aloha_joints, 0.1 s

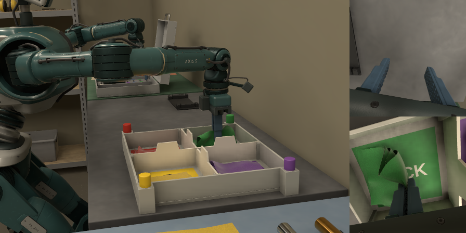R joints 98 49 -102 79 96 -85 29, 539 -319 57, 1 1 -100, 1 -100 -1, 3. L joints 108 74 -97 113 99 -98 -61, 392 349 125, -1 -1 -100, -99 17 1, 60. Torso joints 307. Base. Camera 232 -1376 401, 17 95 -25, 98 -19 -4
[1.880, 1.291, -1.691, 1.967, 1.730, -1.705, -1.056, 0.54, 1.709, 0.857, -1.776, 1.384, 1.683, -1.476, 0.505, 0.02, 0.307, 0.000, 0.000, 0.000]

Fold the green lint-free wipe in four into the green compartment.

[1.881, 1.291, -1.691, 1.967, 1.730, -1.705, -1.056, 0.54, 1.687, 0.875, -1.779, 1.372, 1.672, -1.456, 0.476, 0.05, 0.307, 0.000, 0.000, 0.000]
